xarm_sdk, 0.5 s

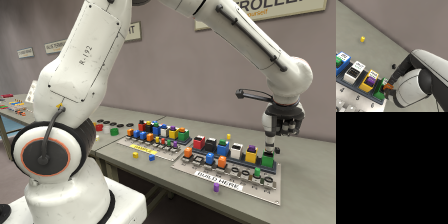R 563 -377 855, 2 0 -100, 100 -7 2, 1, tips 22 50 176, 24 79 178, 9 64 89, -14 61 80, -31 60 72. Base. Camera -85 -353 1150, 82 51 -28, 52 -85 -4
arm.set_servo_cartesian([563.0, -376.9, 855.1, 179.0, -0.3, 86.0])
arm.set_gripper_position(5)
arm.move_thumb(22.5, 49.5, 176.2)
arm.move_index(23.8, 79.3, 178.1)
arm.move_middle(9.2, 63.9, 89.0)
arm.move_ring(-14.5, 61.1, 79.5)
arm.move_little(-31.1, 59.7, 72.3)
base.move(0.0, 0.0, 0.0)

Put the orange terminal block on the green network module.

arm.set_servo_cartesian([564.1, -377.7, 852.3, 178.4, 0.2, 85.9])
arm.set_gripper_position(0)
arm.move_thumb(25.4, 65.5, 171.2)
arm.move_index(25.9, 63.4, 172.3)
arm.move_middle(9.2, 63.9, 88.8)
arm.move_ring(-14.8, 61.5, 79.2)
arm.move_little(-30.5, 59.6, 72.3)
base.move(-0.1, 0.1, 0.0)
